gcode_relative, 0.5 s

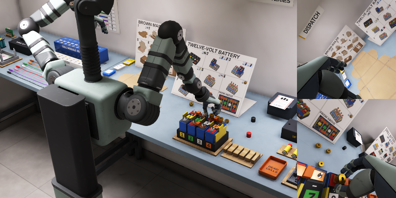R 492 -243 128, 0 0 -100, 87 -49 0, 25, tips 13 21 104, 20 58 106, 5 58 105, -8 34 55. L 434 361 400, 0 0 -100, -100 0 0, 81, tips 13 10 103, 18 -89 104, 3 -89 105, -11 -90 102. Base. Camera -822 -1018 1087, 66 57 -50, 63 -78 -6

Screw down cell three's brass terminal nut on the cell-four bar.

T1 G91 G1 X0.6 Y-1.5 Z-0.4 A-0.3 B0.2 C51.2 S25.1
T2 G91 G1 X0.3 Y-0.7 Z0.1
